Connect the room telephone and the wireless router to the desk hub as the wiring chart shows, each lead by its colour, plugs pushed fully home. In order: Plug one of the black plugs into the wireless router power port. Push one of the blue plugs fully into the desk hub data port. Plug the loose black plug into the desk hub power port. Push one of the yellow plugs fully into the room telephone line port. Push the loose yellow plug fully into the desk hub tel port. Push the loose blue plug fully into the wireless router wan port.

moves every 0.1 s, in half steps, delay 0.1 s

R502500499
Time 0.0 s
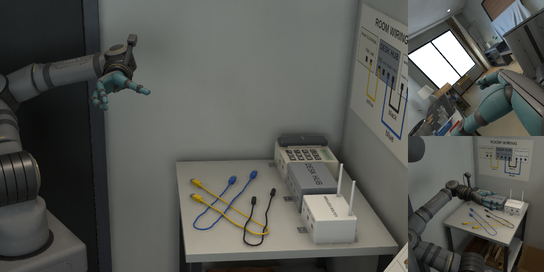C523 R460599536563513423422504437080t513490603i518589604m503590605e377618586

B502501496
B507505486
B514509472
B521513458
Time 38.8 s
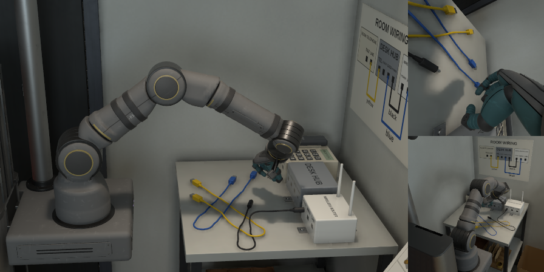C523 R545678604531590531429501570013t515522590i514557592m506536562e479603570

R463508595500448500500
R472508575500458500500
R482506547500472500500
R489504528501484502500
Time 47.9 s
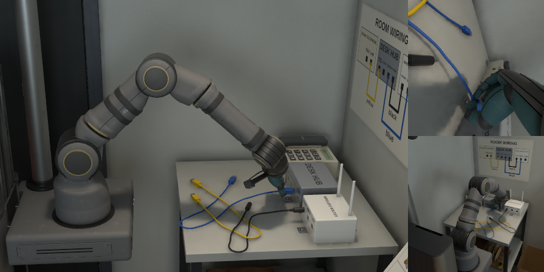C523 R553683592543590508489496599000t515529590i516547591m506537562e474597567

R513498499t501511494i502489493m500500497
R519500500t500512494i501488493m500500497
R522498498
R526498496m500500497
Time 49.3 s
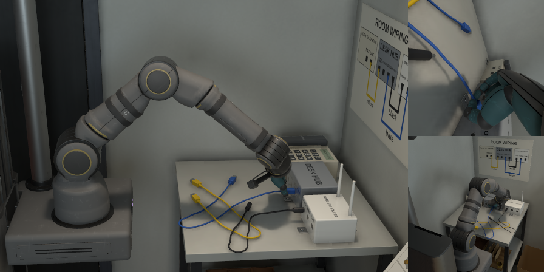C523 R555683592543590508488496599000t516530590i516545591m506538553e476598567

R498498497500502500500t499500500i500503500m500498506
R498498497t499496501i499507501m499499505
Ri499507501m499499506
Rt499496501m500500503
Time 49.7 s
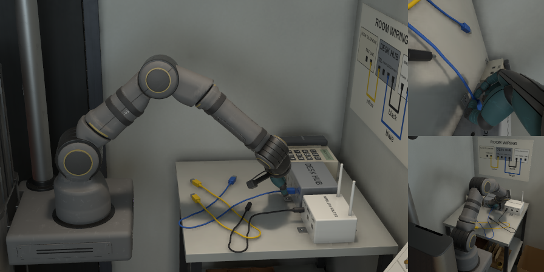C523 R555683592543590508489496599003t515528590i515551592m505536558e475597567

hold
Rt500499500m500500502
Rm500501502
Rm500500502
R497496499t500498500i500502499
R488480496t500497500i500503499
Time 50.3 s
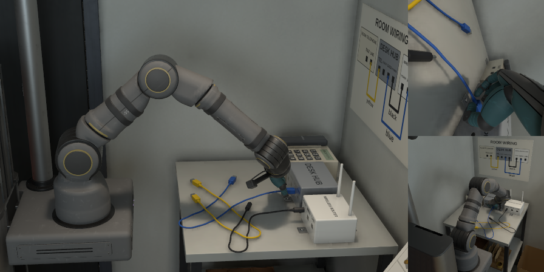C523 R554683592543590508489496599007t515525590i515554592m505536562e475597567

R477464493500494500500
R465464486500474500500
R459478481499452498500
R459492476497436499500
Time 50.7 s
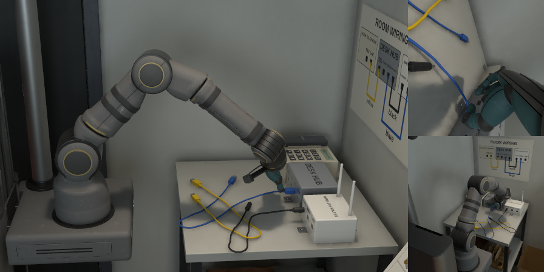C523 R549678590542590513476497597011t515523590i515556591m505536562e472595566

R461498475497430499500
R461500475497428499500
R460502474498430501500
R456506471498430501500
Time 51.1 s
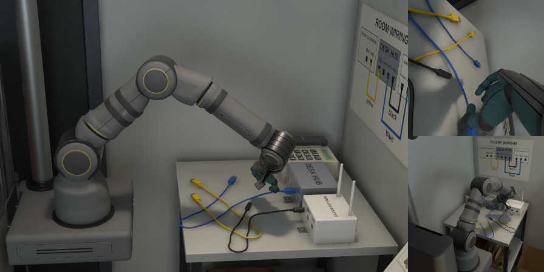C523 R542678587533590528438499578011t515523590i515556591m505536562e476598564

R451508472497430499500
R452508473497434499500
R453506475497442499500e506508494
R466504479498456501500
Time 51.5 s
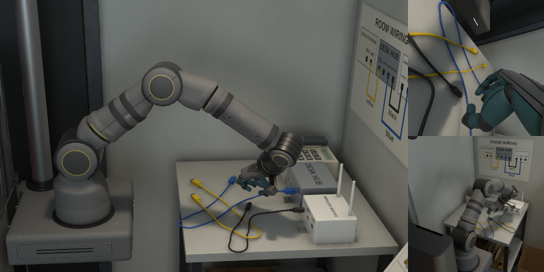C523 R534679583522590537414500551011t515523590i515556591m505536562e478600563

R476504484500472500500
R489502493500486500500
hold
hold
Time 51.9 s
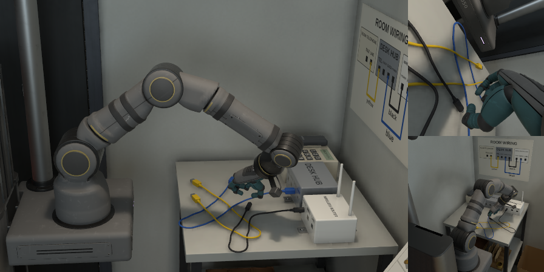C523 R529680580515590540406500535011t515523590i515556591m505536562e479601562

hold
R503514505498496501500
R505528511498494501500
R506544517498490501500
R506550517500490500500
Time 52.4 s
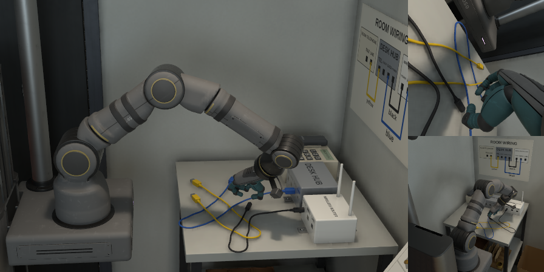C523 R530682581514591540406500533011t515523590i515556591m505536562e480603563

R506546513
R504534507t500503500i500498500
R501518502t500505500i500496500
R500508500i500496500
